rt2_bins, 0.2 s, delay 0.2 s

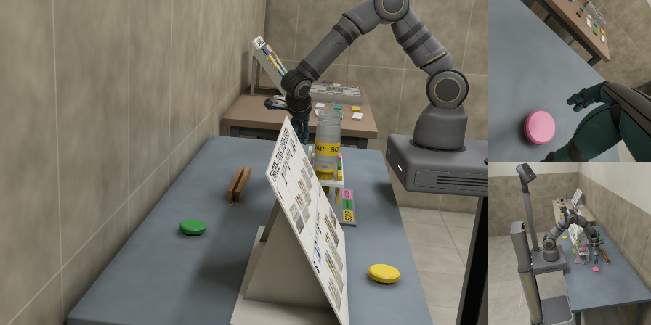R 431 -81 96, 0 0 -100, -34 -94 0, 79, tips 13 -7 104, 20 85 105, 5 85 106. Base. Camera 531 1601 539, 3 -96 -29, -100 -5 6

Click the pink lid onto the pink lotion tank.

0 128 127 121 128 128 126 3 128 128 128 128 128 128 128 128 128 128 128 128
